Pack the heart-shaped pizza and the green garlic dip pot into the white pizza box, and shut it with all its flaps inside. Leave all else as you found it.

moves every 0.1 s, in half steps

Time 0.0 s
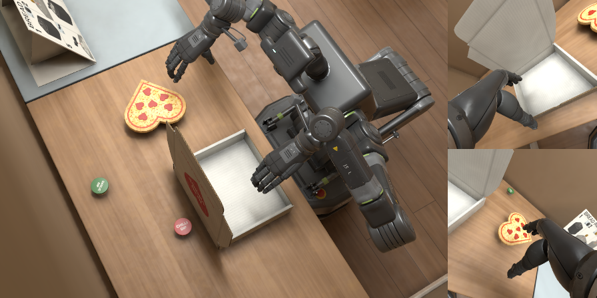C566 R501822455500600500414500450096t515488623i521606624m504606625r487607622l472604602e499806536 L555825382500600500586500551096t515512623i521394624m504394625r487393622l472396602e623810339

R502498501 L502498501
R503494502 L503494502
R503484502e496498495 L503486502e494496499
R505472503499500502500e495490492 L505474503499500502500e491488499
R505464503e499478494 L505462503e494476501
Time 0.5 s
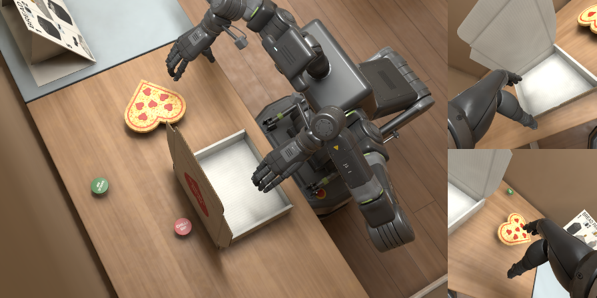C566 R501820455500600500414500450096t515488623i521606624m504606625r487607622l472604602e498805535 L556823382500600500586500551096t515512623i521394624m504394625r487393622l472396602e622809339

R507458504499500502500e506468499 L506456506499500502500e500466504
R505450503e507462500 L505450503e501460506
R503444502e510456499 L502444501e502456508
R502440501e513452498 L502440501499500502500e502454508
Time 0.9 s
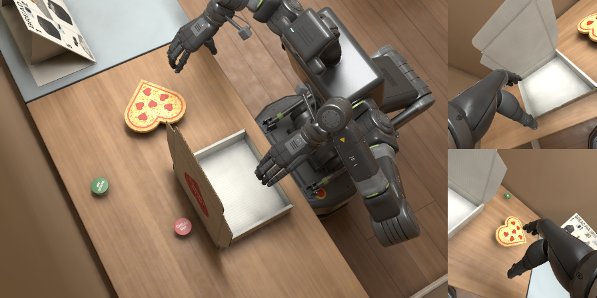C566 R502810456499600499414499450096t515488623i521606624m504606625r487607622l472604602e500797535 L556813382499600500586501550096t515512623i521394624m504394625r487393622l472396602e623801341

R502444501e513454501 L501444503e504454509
R500452500499500502500e512458503 L502452501e506458509
R502456501e511458505 L502456501e509458508
R502454501e513456506 L502456501e511456509
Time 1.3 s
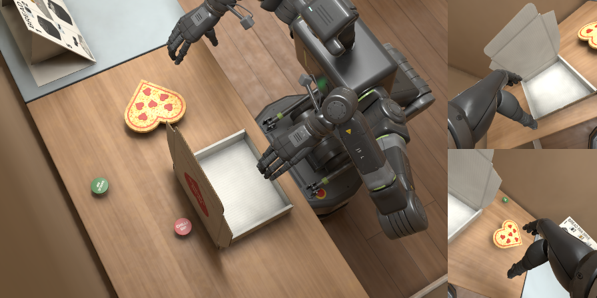C566 R502800456499600499414498450096t515488623i521606624m504606625r487607622l472604602e503788536 L557803382499600499586502551096t515512623i521394624m504394625r487393622l472396602e624792343

R502452501e515454507 L501452503e511454509
R499456502e514458504 L502456501e506460509
R499462502e511462505 L500460500e505464508
R502458501e512460503 L500458500e507460507
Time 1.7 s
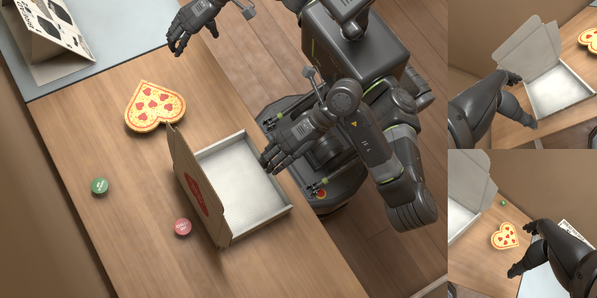C566 R502791456499600499414498450096t515488623i521606624m504606625r487607622l472604602e505779537 L557794382499600499586502551096t515512623i521394624m504394625r487393622l472396602e626784344

R502452501e514454504 L499452502500500500500e506456509
R502456501e512456503 L503458502e506460509
R501458503e512458503 L502458501e506460509
R500458500500500500500e511460502 L500456500e505462508
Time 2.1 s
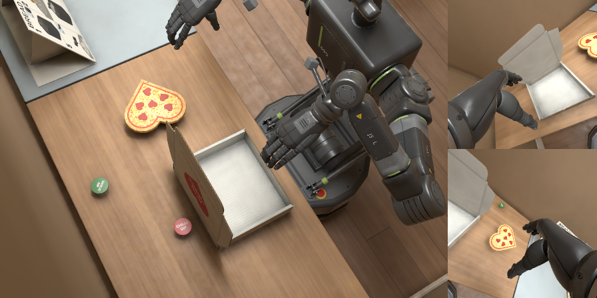C566 R502782456499600499414498450096t515488623i521606624m504606625r487607622l472604602e508770538 L556786382499600499586501550096t515512623i521394624m504394625r487393622l472396602e627775346

R500454500e512456500 L500454500e504460509
R500460500e511460502 L500458500e505464508
R502466501500500500500e508466503 L502466501e504468505
R502460501e509462501 L502460501e503466507
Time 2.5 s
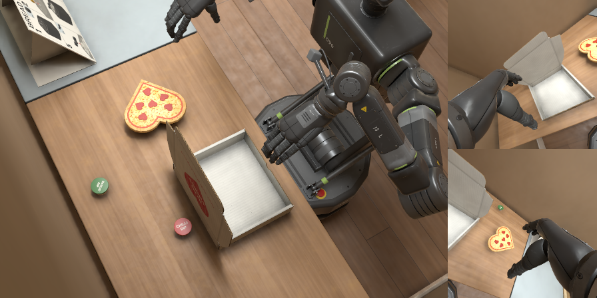C566 R502775456499600499414499450096t515488623i521606624m504606625r487607622l472604602e510763538 L556778382499600499586501550096t515512623i521394624m504394625r487393622l472396602e628768347

R500456500e509458501 L499458502500500500500e503462507
R500456500e509458501 L499456502e500462507
R500456500500500500500e509456501 L500456500e500462507
R499452502e509454501 L500452500500500500500e500460507
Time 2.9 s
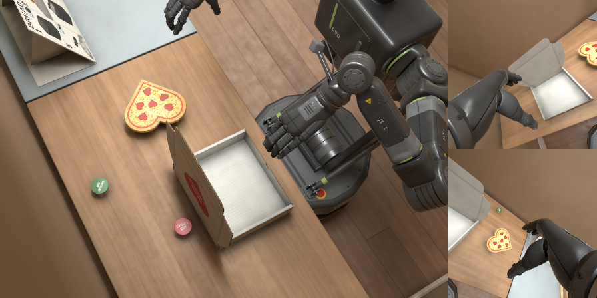C566 R501766455499600499414499450096t515488623i521606624m504606625r487607622l472604602e512754538 L556769382499600500586501550096t515512623i521394624m504394625r487393622l472396602e629760349

R499452502e509456501 L502452501e500460507
R502460501500500500500e507462500 L502458501e499466506
R502466501e506468499 L500464500e497472505
R502468501e503470499 L500468500500500500500e495476504
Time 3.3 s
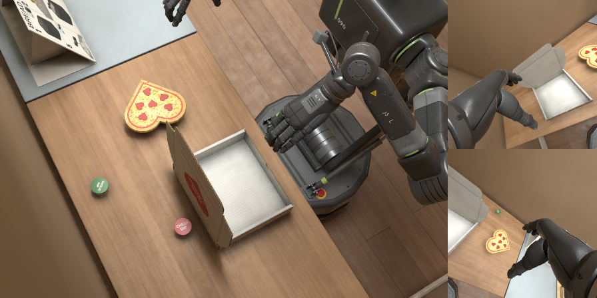C566 R501758455499600500414499450096t515488623i521606624m504606625r487607622l472604602e513746538 L556761382499600500586501550096t515512623i521394624m504394625r487393622l472396602e628753350

R500468500500500500500e503468502 L500470500e498474503
R500474500e503470502 L502476501e499478502
R502484501 L502484501500500500500e493490503
R502494501 Le493504500
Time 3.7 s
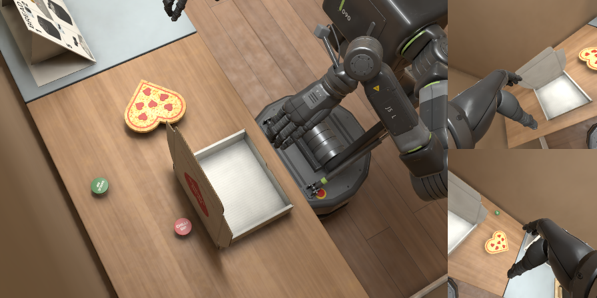C566 R501754455499600500414499450096t515488623i521606624m504606625r487607622l472604602e514741538 L555757382500600500586500550096t515512623i521394624m504394625r487393622l472396602e628750350

hold
hold
hold
L502496504
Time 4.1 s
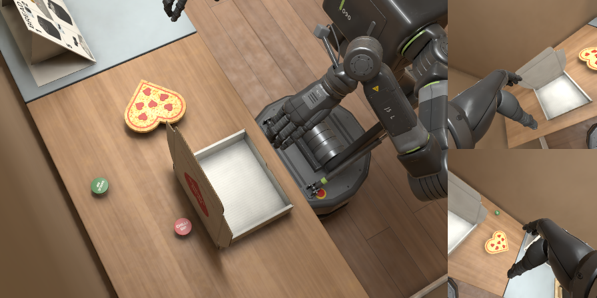C566 R501754455499600500414500450096t515488623i521606624m504606625r487607622l472604602e514740538 L555757382500600500586500550096t515512623i521394624m504394625r487393622l472396602e627750350

hold
B504500501
B513500504
B526500507
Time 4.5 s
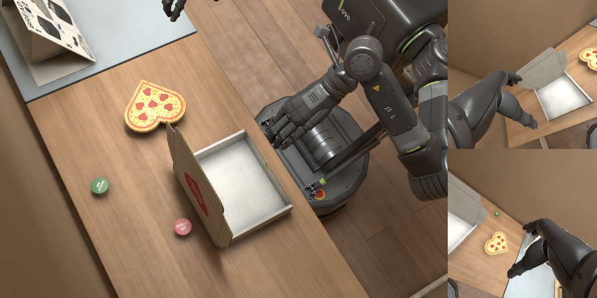C566 R500753453499600500414499449096t515488623i521606624m504606625r487607622l472604602e512740537 L554756381499600500586501551096t515512623i521394624m504394625r487393622l472396602e626750349

R493502496501500498500 B539500510
B549500513
B553500514
R497500498 B554500514
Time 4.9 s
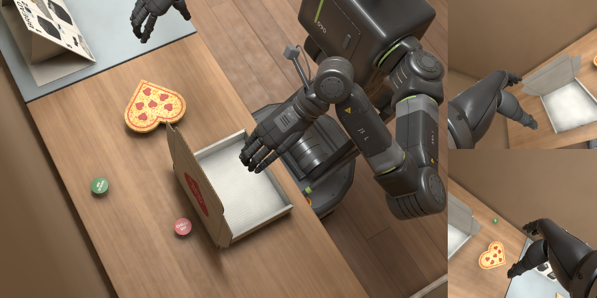C566 R481754437500600500416500446096t515488623i521606624m504606625r487607622l472604602e494741523 L539757367500600500584500554096t515512623i521394624m504394625r487393622l472396602e614750340

L507494504500500500500 B552500514
B545500512
B534500509
B522500506
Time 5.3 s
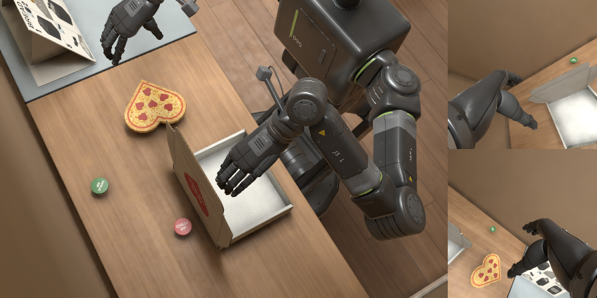C566 R468754424500600500418500443096t515488623i521606624m504606625r487607622l472604602e476740510 L527757355500600500582499557096t515512623i521394624m504394625r487393622l472396602e603750330

hold
hold
hold
hold
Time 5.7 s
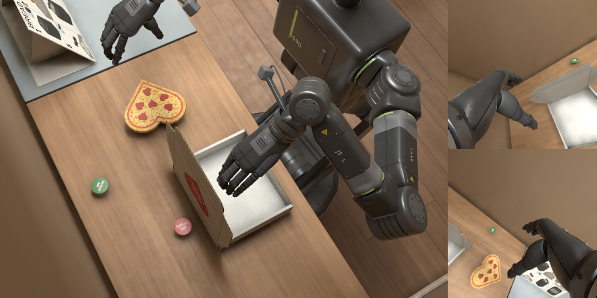C566 R469753425499600500418499443096t515488623i521606624m504606625r487607622l472604602e475740508 L529756356500600500582501557096t515512623i521394624m504394625r487393622l472396602e602750329

hold
hold
hold
hold
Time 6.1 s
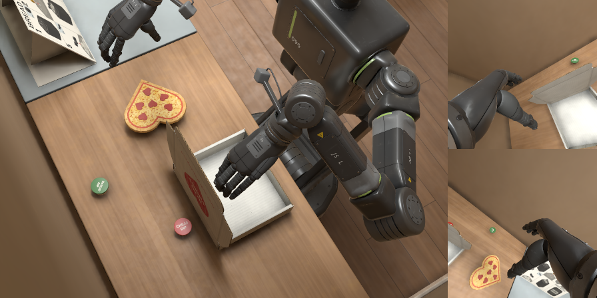C566 R467754423500600500418500443096t515488623i521606624m504606625r487607622l472604602e474740508 L527757355500600500582500557096t515512623i521394624m504394625r487393622l472396602e602750329

hold
R498526503500498500500t500503501i500497501m500497500r500497500l500498501 L503498502
R488560500t500505501i500495501m500495500r500495500l500497502
R480596497500496500500m500495500r500495500
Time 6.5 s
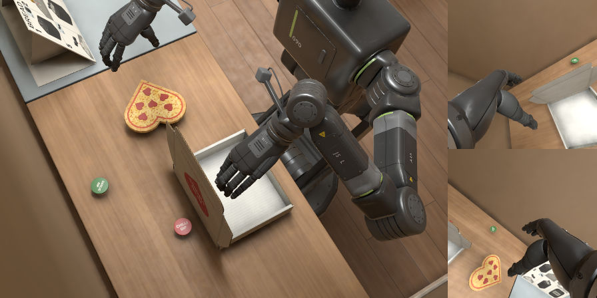C566 R466761424500600500418500442095t515492624i521601625m504603625r488603622l472602603e474743509 L528757355500600500582500557096t515512623i521394624m504394625r487393622l472396602e602750329

R479612496500494500500t500505500i500496500m500495500r500495500
R477628495500492500500t500506501i500497500m500499500l500497502
R476634490500492500500t500515502i500492501m500496500
R472632478497494501500t499500500i500499500m500498500
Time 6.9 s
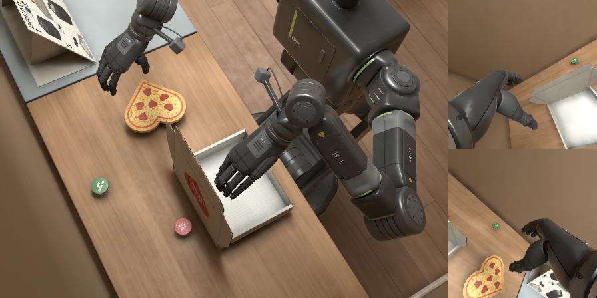C566 R461787422500600501422501438079t515502626i521595626m504598625r488599622l472599605e472756513 L527757355500600500582500557096t515512623i521394624m504394625r487393622l472396602e602750329

R467628463497492501500t500496499i500502500
R463624446500492500500
R461616431500492500500 L502498501
R457606417499494502500
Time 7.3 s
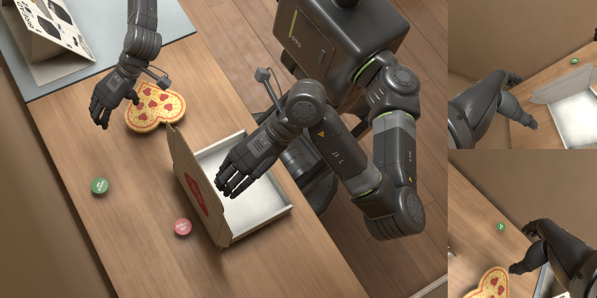C566 R453812410501600501425501434087t515496624i521599626m504598625r488599622l472599605e471768507 L527757355500600500582500557096t515512623i521394624m504394625r487393622l472396602e602750329

R455600409499494502500
R455596406499492502500
R457592407497492501500
R460586414496494502500
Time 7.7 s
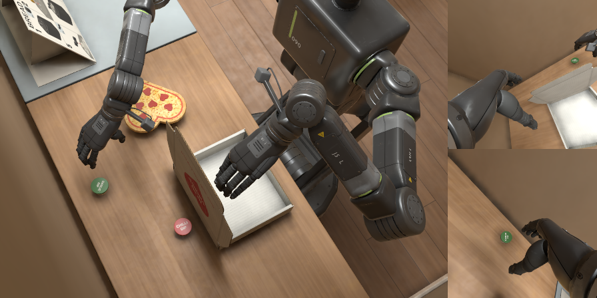C566 R444832392501600501429501430087t515496624i521599626m504598625r488599622l472599605e473777490 L527757355500600500582500557096t515512623i521394624m504394625r487393622l472396602e602750329

R464574426498496503500
R471558440498496503500
R480542457
R489520476
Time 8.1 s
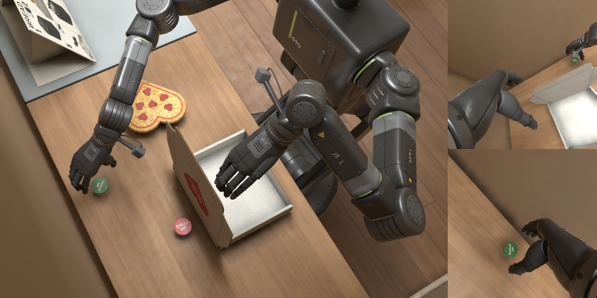C566 R439844381500600500431500428087t515496624i521599626m504598625r488599622l472599605e477783475 L528757355500600500582500557096t515512623i521394624m504394625r487393622l472396602e602750329

hold
hold
hold
hold
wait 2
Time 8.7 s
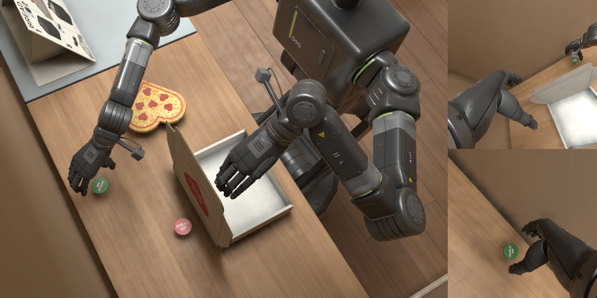C566 R438844380499600500430499428087t515496624i521599626m504598625r488599622l472599605e478784473 L528757355500600500582500557096t515512623i521394624m504394625r487393622l472396602e602750329

R502494501
hold
hold
hold
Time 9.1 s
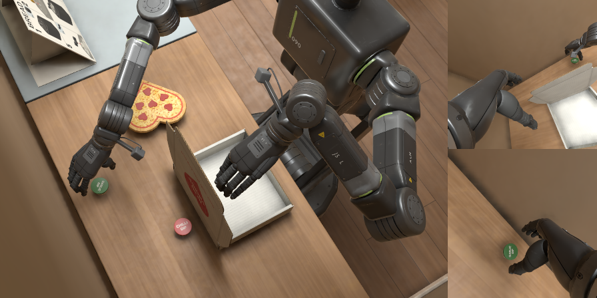C566 R438843380499600500430499428087t515496624i521599626m504598625r488599622l472599605e478783473 L528757355500600500582500557096t515512623i521394624m504394625r487393622l472396602e602750329

R498524503t500504500i500498500m500497500r500497500
R498550503500498500500t500506500i500496500m500495500r500495500l501498501
R501566503t500506500i500496500m500495500r500495500
R501560503t500506500i500496500m500495500r500495500l500498501
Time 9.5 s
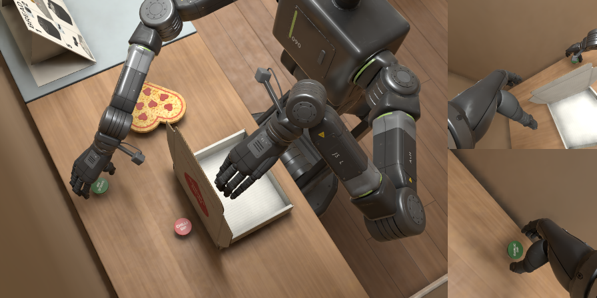C566 R438853380500600500431500428077t515502624i521594626m504593625r488594622l472597606e480787472 L528757355500600500582500557096t515512623i521394624m504394625r487393622l472396602e602750329

R501554503t500506500i500496500m500495500r500495500l500496502
R501548503t500506500i500496500m500495500r500495500
R501528503t500505500i500496500m500495500r500495500l500496502
Rt500505500i500496500m500495500r500495500l500496502
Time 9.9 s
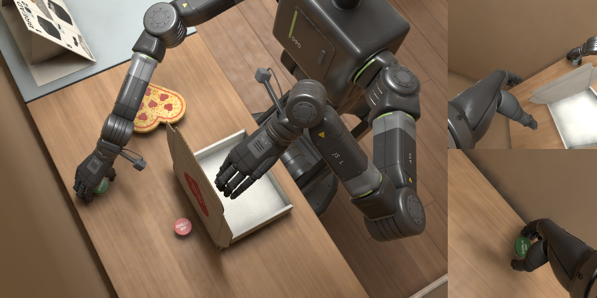C566 R438861380500600500431500428064t515508624i521589626m504587625r488587622l472593608e482792469 L528757355500600500582500557096t515512623i521394624m504394625r487393622l472396602e602750329

R501498503t500505500i500496500m500495500r500495500l500496501
Rt500504500i500496500m500495500r500495500l500496501
Rt500504500i500496500m500495500r500495500l500497500
Rt500504500i500496500m500495500r500495500l500499499
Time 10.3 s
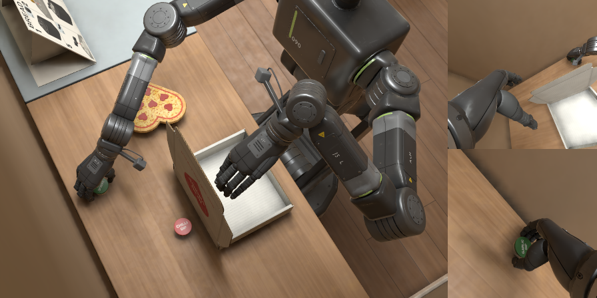C566 R438861380499600500431500428054t515514624i521584626m504580625r488581622l473584611e482792469 L528757355500600500582500557096t515512623i521394624m504394625r487393622l472396602e602750329

Ri500496500m500495500r500495500l499501499
Rt500503500i500495500m500495500r500495500l499503498
Rt500503500i500495500m500495500r500495500
Rt500504500i500495500m500495500r500495500l499505498
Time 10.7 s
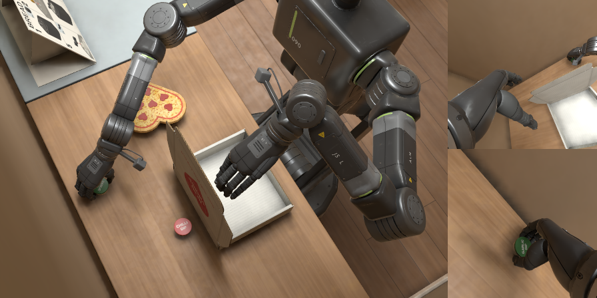C566 R438861380499600500431500428044t515517624i521578626m504574625r488575622l473582611e482792469 L528757355500600500582500557096t515512623i521394624m504394625r487393622l472396602e602750329

Rt500504500i500495500m500495500r500495500l499508498
Rt500504500i500494500m500495500r500495500
Rt500499500i500494500m500500499r500495500
Ri500494500r500495500
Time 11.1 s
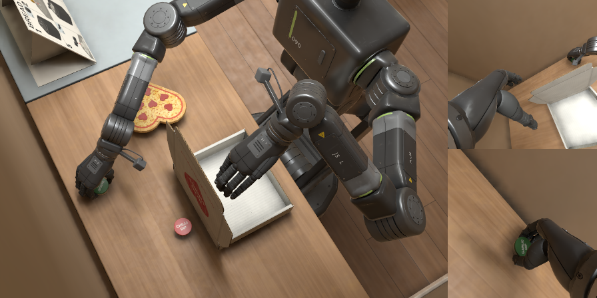C566 R438861380499600500431500428039t515518624i521572626m504572625r488568622l472590609e482792469 L528757355500600500582500557096t515512623i521394624m504394625r487393622l472396602e602750329

Ri500494500r500495500
Rt500505499i500498499m500499500r500498500
Rt501514498i500495499m500497500
R501498503t502521496i500492498m500495499
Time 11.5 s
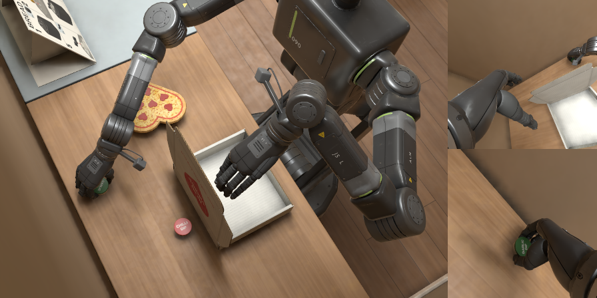C566 R438861380499600500431500428036t515520624i521571626m504572625r488566622l472590609e482792469 L528757355500600500582500557096t515512623i521394624m504394625r487393622l472396602e602750329

Ri500490497m500495499l500499500
Rt501518496i499488497m500493498r500499500
Rt500513498i499490498m500494499
Rl500499500
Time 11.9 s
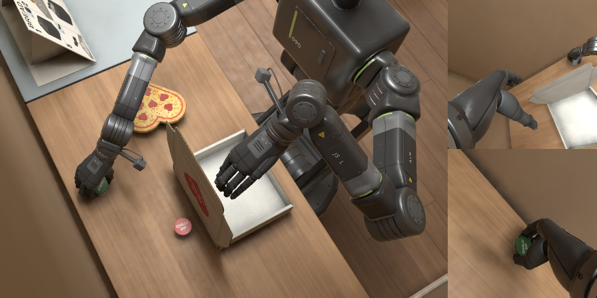C566 R438861380499600500431500428035t515520624i521571626m504572625r488565622l472589609e482792469 L528757355500600500582500557096t515512623i521394624m504394625r487393622l472396602e602750329

hold
R501482503t501514497l500498500
R501456503
R502426508
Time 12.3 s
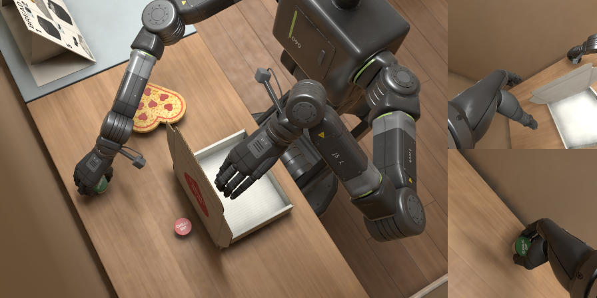C566 R438856380499600500431499428035t515520624i521570626m504571625r488565622l472587609e481790471 L528757355500600500582500557096t515512623i521394624m504394625r487393622l472396602e602750329

R504406517l500499500
R509408543500502500500t501515497l500498500
R517422579t501518496i500489497m500494498
R524442614501504498500t502520496i500488497m501493498l500498500
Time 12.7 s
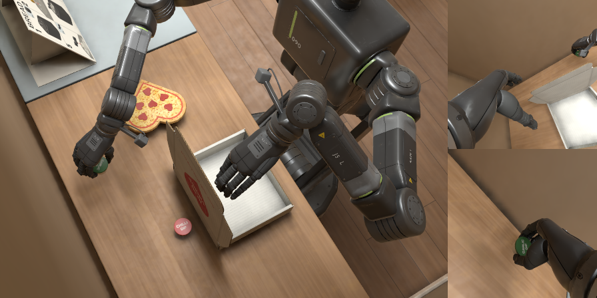C566 R440840391499600500430499428035t515520624i521570626m504571625r488565622l472585609e475782483 L528757354500600500582500557096t515512623i521394624m504394625r487393622l472396602e602750329

R526452629501504498500i500487497
R526462625501504498500t502521495l500498500
R525466612m500493498
R521474591501502498500
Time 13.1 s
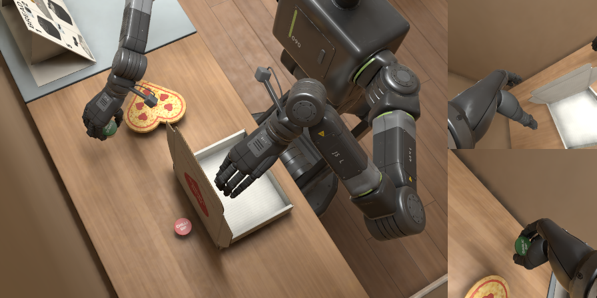C566 R445832414499600499428499430035t515521624i522570626m504571625r488565622l472582609e472778508 L528757355500600500582500557096t515512623i521394624m504394625r487393622l472396602e602750329

R517478572501502498500l500498500
R511486547
R505492522
Rt501513497i499491497m500494498l500499500
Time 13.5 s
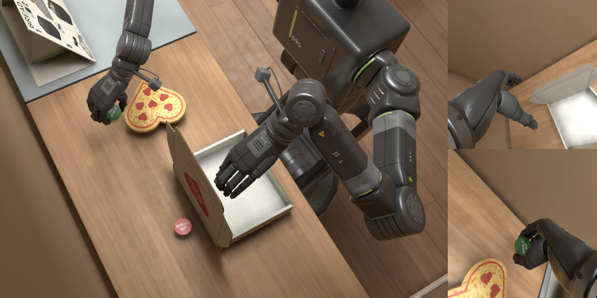C566 R447830422500600500428499431035t515521624i522570626m504571625r488565622l472581609e474776518 L527757355500600500582500557096t515512623i521394624m504394625r487393622l472396602e602750329

Rl500499500
Ri499491498
Rl500499500
B494504501
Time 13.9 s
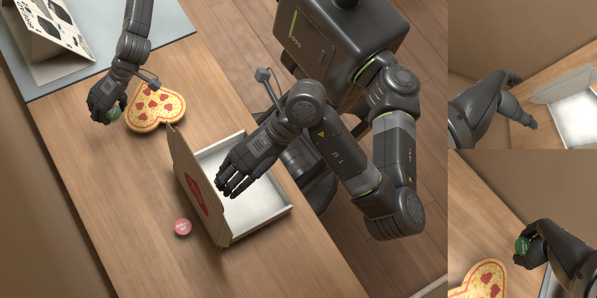C566 R447830422500600500428500431035t516520624i521570625m504571625r488565622l472580609e474776518 L527757355500600500582500557096t515512623i521394624m504394625r487393622l472396602e602750329

B483510502
B470517503
B460523504
B451528505
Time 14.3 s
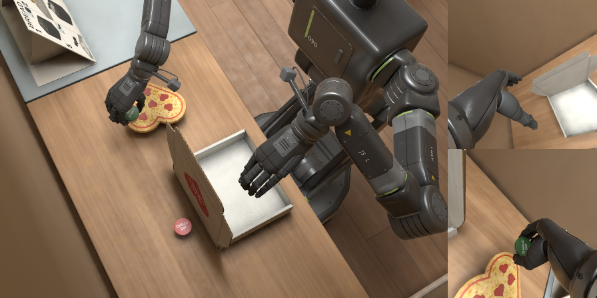C566 R463830422500600500428500430035t516520624i521570625m504571625r488565622l472579609e486776519 L544757356500600500582500558096t515512623i521394624m504394625r487393622l472396602e616750330

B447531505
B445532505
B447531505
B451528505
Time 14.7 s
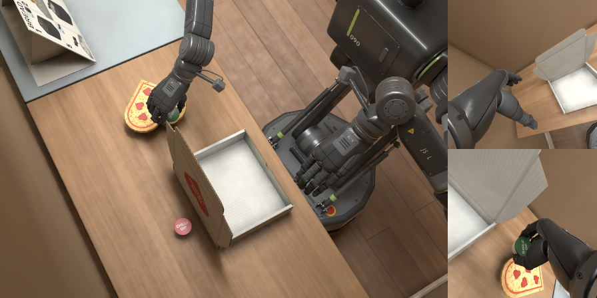C566 R490830422500600500429500429035t516520624i521570625m504571625r488565622l472579609e511776519 L572757357500600500581500559096t515512623i521394624m504394625r487393622l472396602e643750333

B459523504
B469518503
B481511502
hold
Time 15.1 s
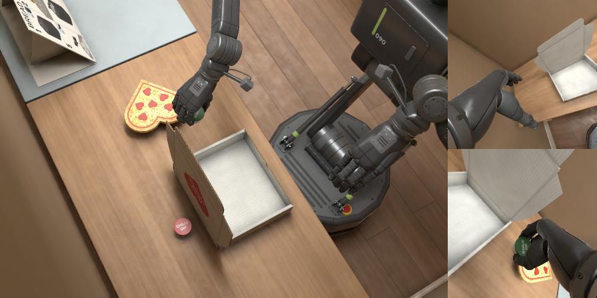C566 R504829423499600500430499429027t516525623i521566625m504569624r488565622l472579609e526776519 L587756358499600500580501560096t515512623i521394624m504394625r487393622l472396602e660750335

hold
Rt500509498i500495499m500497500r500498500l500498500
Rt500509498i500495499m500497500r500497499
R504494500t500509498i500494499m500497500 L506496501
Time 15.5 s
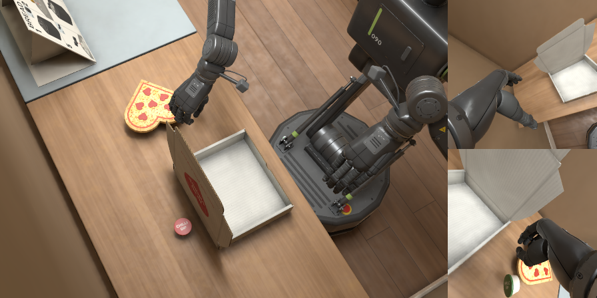C566 R502831422500600500430500429007t516539620i521558623m504564623r488563621l472578609e526776519 L584757358500600500580500560096t515512623i521394624m504394625r487393622l472396602e660750335

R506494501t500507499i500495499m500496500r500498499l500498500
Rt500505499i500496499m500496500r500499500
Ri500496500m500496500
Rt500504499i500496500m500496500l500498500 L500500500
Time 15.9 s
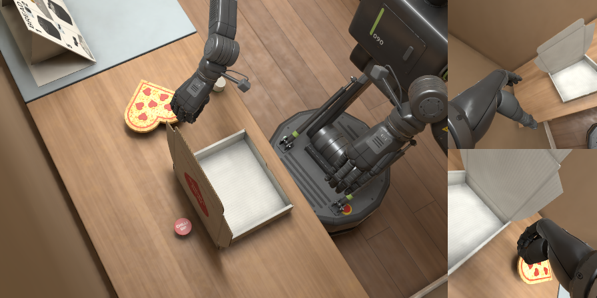C566 R502830422500600500430500429000t516543620i521554623m504559624r488561621l472576609e526776519 L585757358500600500580500560096t515512623i521394624m504394625r487393622l472396602e660750335

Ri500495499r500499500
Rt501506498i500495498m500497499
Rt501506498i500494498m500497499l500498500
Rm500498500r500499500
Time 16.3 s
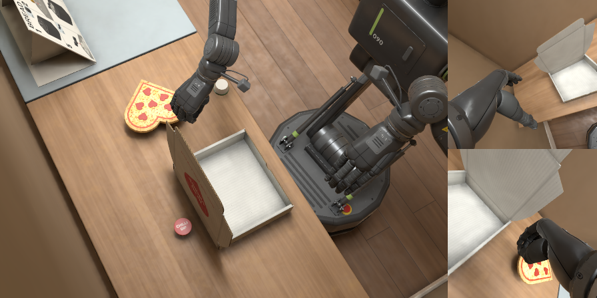C566 R502830423500600500430500429000t516544620i521554623m504555623r488560621l472574609e526776519 L585757358500600500580500560096t515512623i521394624m504394625r487393622l472396602e660750335

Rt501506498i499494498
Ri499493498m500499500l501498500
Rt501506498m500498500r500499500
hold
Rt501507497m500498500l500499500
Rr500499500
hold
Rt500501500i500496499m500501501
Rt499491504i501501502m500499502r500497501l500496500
